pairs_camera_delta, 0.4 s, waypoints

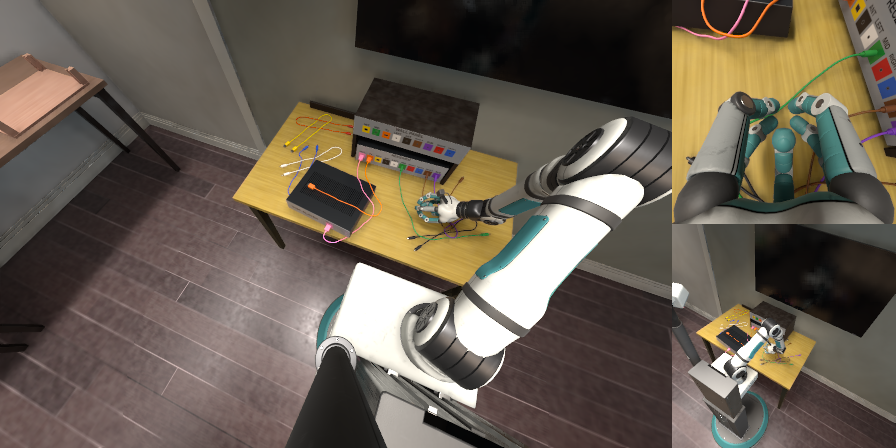R 346 -65 903, -60 -10 80, 80 -6 59, 23, tips 0 -22 147, 21 -7 146, 9 13 146, 12 -17 93, -15 -5 146. Base. Camera 1637, 0 -42 -91

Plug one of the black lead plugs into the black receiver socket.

position x=+26 y=+55 z=-21 rotation rx=-3.9 ry=-12.0 rz=-27.1 grip=-1 thumb thumb_x=+0 thumb_y=+0 thumb_z=+0 index index_x=+0 index_y=+0 index_z=+0 middle middle_x=+0 middle_y=+0 middle_z=+0 ring ring_x=+0 ring_y=+0 ring_z=+1 little little_x=-1 little_y=+0 little_z=+0 | base forward=+0 left=+0 turn_left=+0.0
